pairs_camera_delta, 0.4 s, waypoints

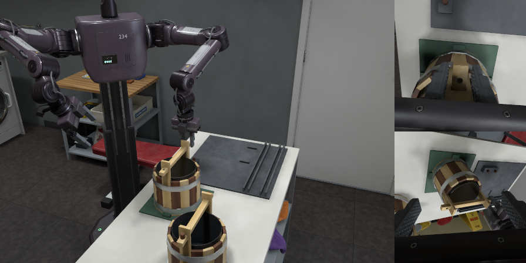R -375 -3 1263, 44 57 70, -3 -77 64, 110. L -40 49 1529, 6 84 54, 93 16 -34, 30. Base. Camera 1778, -1 -89 -45

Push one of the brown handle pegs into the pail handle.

R: position x=+0 y=+0 z=+0 rotation rx=+0.0 ry=+0.0 rz=+0.1 | L: position x=+0 y=-12 z=-7 | base forward=+0 left=+0 turn_left=+0.0
